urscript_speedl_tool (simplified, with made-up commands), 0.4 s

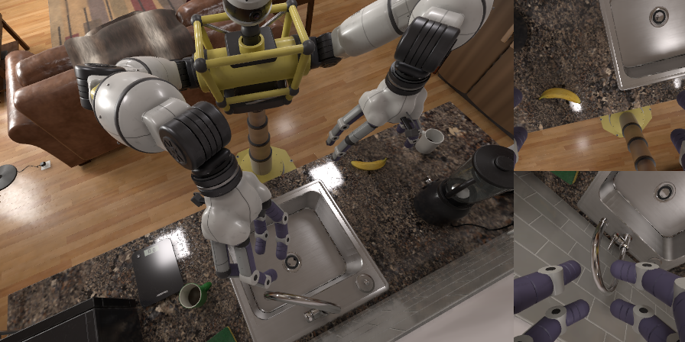R -21 613 95, 29 85 -44, 43 29 85, 38, tips 29 -36 233, 29 27 232, -29 27 232, -29 -27 232. L 314 688 461, 0 100 0, -99 0 -16, 202, tips 29 117 235, 29 -117 235, -29 -117 235, -29 117 235. Camera 1974, -6 88 47, 100 6 0

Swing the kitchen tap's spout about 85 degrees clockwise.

right: speedl(in_tool([-0.016, -0.017, 0.091, 0.02, -0.13, -0.20]), a=5)
right: rq_move(192)
right: set_thumb([0.000, -0.005, 0.003])
right: set_index([0.000, 0.012, 0.003])
right: set_middle([0.000, 0.012, 0.003])
right: set_ring([0.000, -0.014, 0.003])
left: speedl(in_tool([0.000, 0.000, 0.000, 0.00, 0.00, 0.00]), a=5)
left: rq_move(0)
left: set_thumb([0.000, 0.000, 0.000])
left: set_index([0.000, 0.000, 0.000])
left: set_middle([0.000, 0.000, 0.000])
left: set_ring([0.000, 0.000, 0.000])
